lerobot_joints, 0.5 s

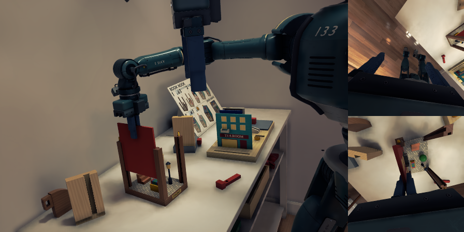R joints 90 33 -93 70 -89 87 74, 574 -220 238, 1 0 -100, -60 -80 0, 5. L joints 138 44 -112 102 -55 97 -127, 403 205 470, 0 0 -100, 0 -100 0, 110. Torso joints 444. Base. Camera 437 653 540, 1 -96 -28, -99 2 -11
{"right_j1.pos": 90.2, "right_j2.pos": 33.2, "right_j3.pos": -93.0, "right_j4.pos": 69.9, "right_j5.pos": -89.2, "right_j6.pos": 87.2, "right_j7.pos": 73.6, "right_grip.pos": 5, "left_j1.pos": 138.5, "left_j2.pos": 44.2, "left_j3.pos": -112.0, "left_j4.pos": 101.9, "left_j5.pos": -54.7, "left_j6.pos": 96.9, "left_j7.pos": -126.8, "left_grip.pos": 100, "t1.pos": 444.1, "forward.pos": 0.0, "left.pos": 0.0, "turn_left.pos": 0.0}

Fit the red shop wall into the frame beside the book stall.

{"right_j1.pos": 84.0, "right_j2.pos": 32.2, "right_j3.pos": -94.7, "right_j4.pos": 67.8, "right_j5.pos": -92.2, "right_j6.pos": 80.6, "right_j7.pos": 73.0, "right_grip.pos": 0, "left_j1.pos": 138.5, "left_j2.pos": 44.2, "left_j3.pos": -112.0, "left_j4.pos": 101.9, "left_j5.pos": -54.7, "left_j6.pos": 96.9, "left_j7.pos": -126.8, "left_grip.pos": 100, "t1.pos": 444.1, "forward.pos": 0.0, "left.pos": 0.0, "turn_left.pos": 0.0}
